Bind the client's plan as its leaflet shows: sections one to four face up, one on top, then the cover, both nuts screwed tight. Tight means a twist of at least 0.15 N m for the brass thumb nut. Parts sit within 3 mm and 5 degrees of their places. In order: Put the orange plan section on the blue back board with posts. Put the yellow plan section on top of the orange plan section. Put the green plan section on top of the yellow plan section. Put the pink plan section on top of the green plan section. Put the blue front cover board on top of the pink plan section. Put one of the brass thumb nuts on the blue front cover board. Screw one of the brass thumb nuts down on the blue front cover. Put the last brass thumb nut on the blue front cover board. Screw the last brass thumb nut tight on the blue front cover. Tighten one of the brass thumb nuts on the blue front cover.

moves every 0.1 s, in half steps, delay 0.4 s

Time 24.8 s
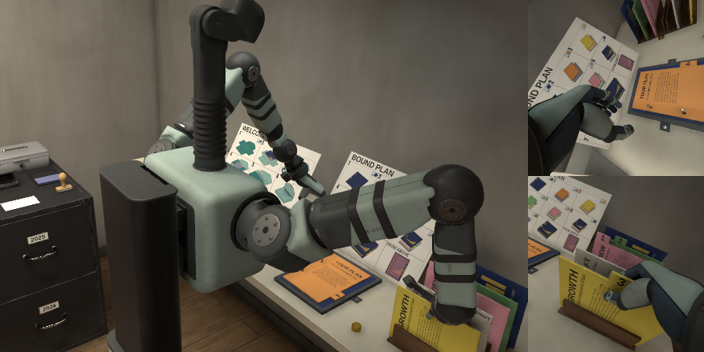C524 R602681476479586547580488558000t513532604i517544605m504544605r490544603e575582421 L541673582494599491400494497035t513484604i518437605m503436605r490436602e488567564

R498472502
R496444499
R494414499
R496394499
R496386499e436416542
R496388497e438424570
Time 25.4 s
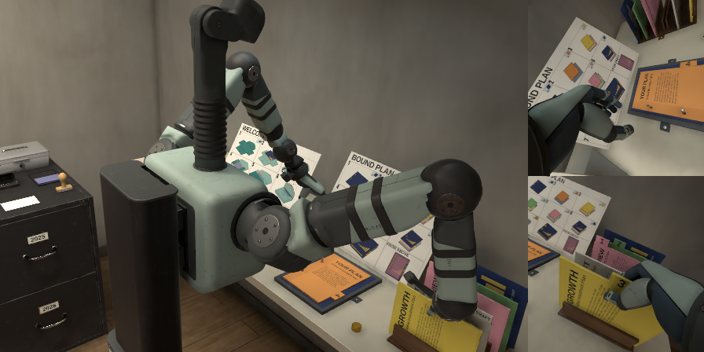C524 R602676476479586547580488558000t513532604i517544605m504544605r490544603e572577422 L541673582494599491400494497035t513484604i518437605m503436605r490436602e488567564

R498390500e438436582
R494396511501506506500e440450587
R484408526504514519500e445462593
R472438543504522531500e457478597
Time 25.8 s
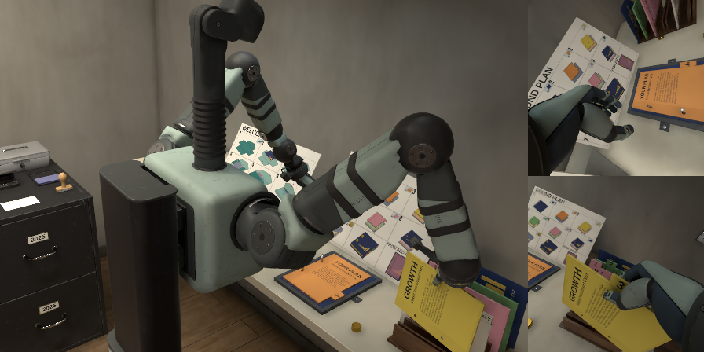C524 R602653476479586547580488558000t514533604i517545606m504543604r490541602e559560430 L541673581494599491400494497035t513484604i518437605m503436605r490436602e488567564

R466472556505530539500e466490584
R461500561506534543500e475498563
R461514563508534545500e481504552
R461530561508534544500t502528486i499481491
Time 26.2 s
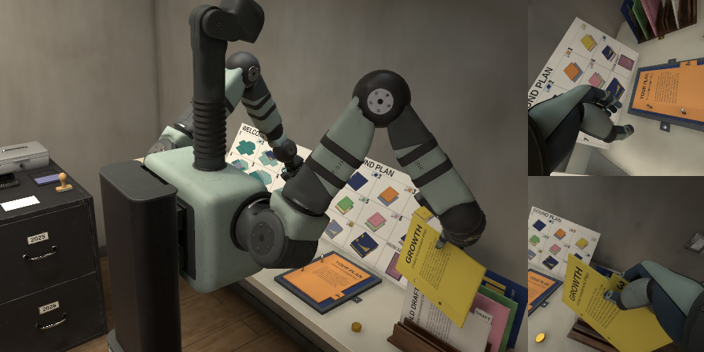C524 R599634481474582550586497551000t514533604i517545606m504543604r490541602e547551450 L541673582494599491400494497035t513484604i518437605m503436605r490436602e488567564

R459548561508536545500
R459564561508534545500
R459574563508534545500
R459576563506534543500
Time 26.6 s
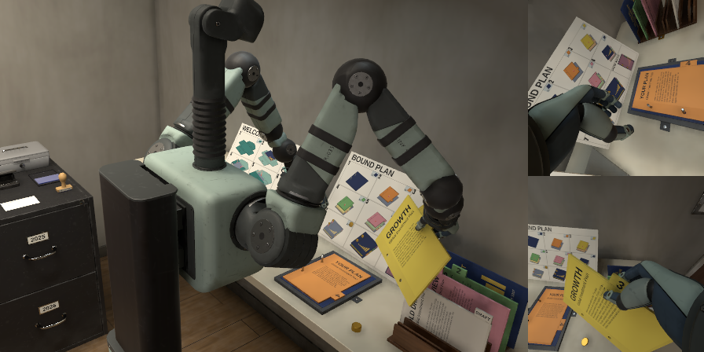C524 R592637495463569563593523529000t514533604i517545606m504543604r490541602e542552462 L541673582494599491400494497035t513484604i518437605m503436605r490436602e488567564

R459576561506536543500
R457576563506536545500
R457576563506534545500
R457574563508534545500t501527485r500496498
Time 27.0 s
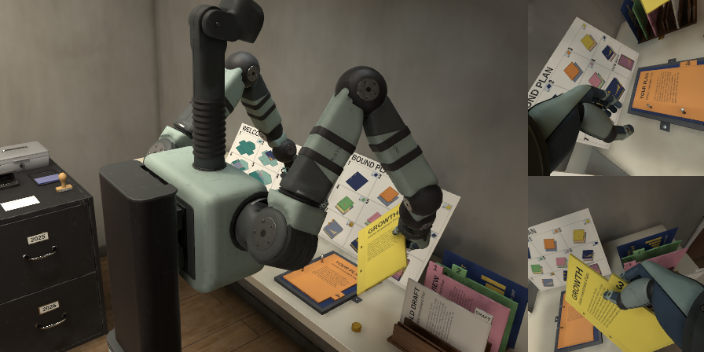C524 R584651510461552576585551509000t514533604i517545606m504543604r490541602e547558472 L541673582494599491400494497035t513484604i518437605m503436605r490436602e488567563

R457574561508536544500
R457576561506536543500
R457576563506534545500e526564534
R458572559506530541500e534562521
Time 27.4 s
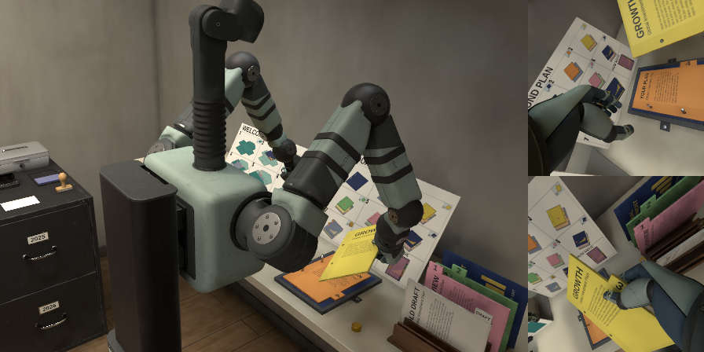C524 R576667524467535588564576494000t514533604i517545606m504543604r490541602e552569484 L541673582494599491400494497035t513484604i518437605m503436605r490436602e488567563

R463566551506526533500e525562522
R468558540503518523500e510558528
R476548529502510512500e509548519
R484530516e511532508
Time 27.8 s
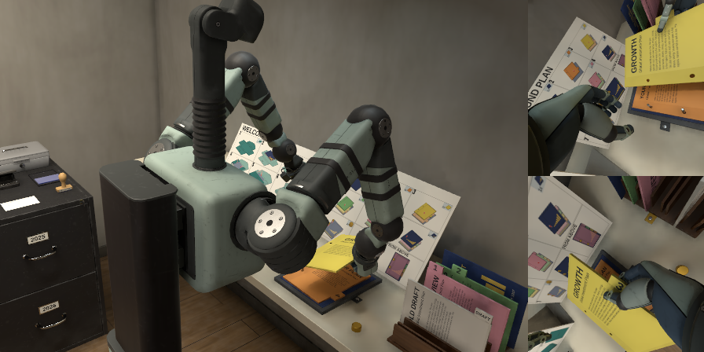C524 R568683538480521596535593487000t514533604i517545606m504543604r490541602e558582491 L541673582494599491400494497035t513484604i518437605m503436605r490436602e488567563

hold
hold
Rt500527486
hold
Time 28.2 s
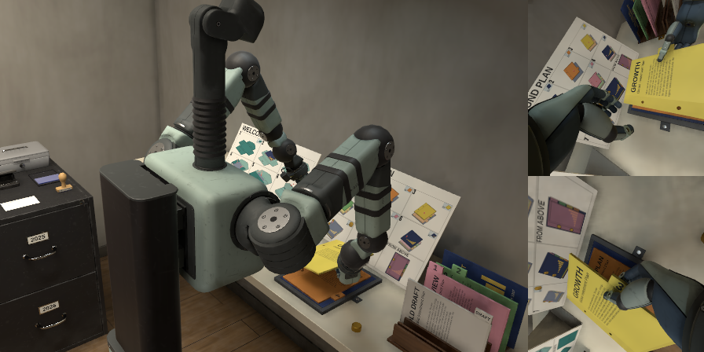C524 R563693545486518597523596486000t514533604i517545606m504543604r490541602e560592495 L541673582494599491400494497035t513484604i518437605m503436605r490436602e488567563

hold
hold
hold
R501500496
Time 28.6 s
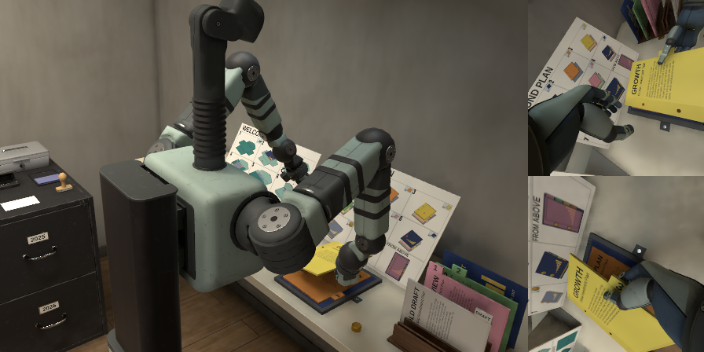C524 R563693545486518597524596486000t513533604i517545606m504543604r490541602e560592495 L541673582494599491400494497035t513484604i518437605m503436605r490436602e488567564

hold
R501498496
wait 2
R503502496501498496500
R505504495501494492500
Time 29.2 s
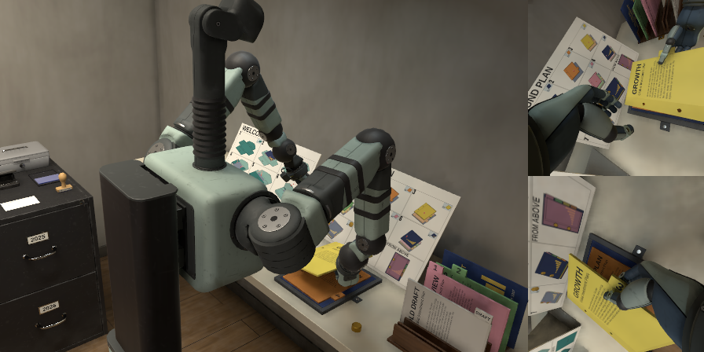C524 R563694545486518597524596486000t513533604i517545606m504543604r490541602e560592495 L541673582494599491400494497035t513484604i518437605m503436605r490436602e488567564

R505506495501492492500
R505506495501492492500
Rt499526486i499482491m500495497r501495497
hold
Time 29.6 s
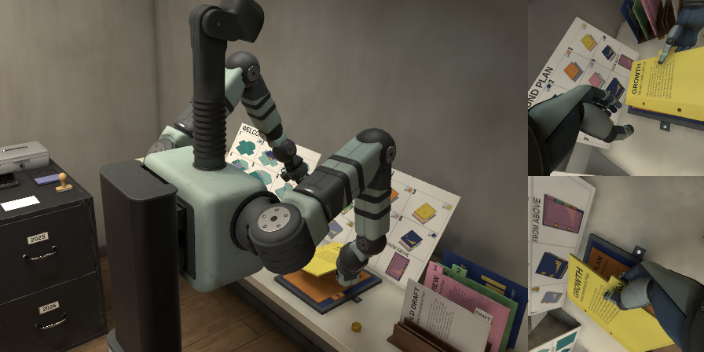C524 R564694544486518597526596486000t513533604i517545606m504543604r490541602e561593495 L541673582494599491400494497035t513484604i518437605m503436605r490436602e488567564

hold
hold
hold
R500502500
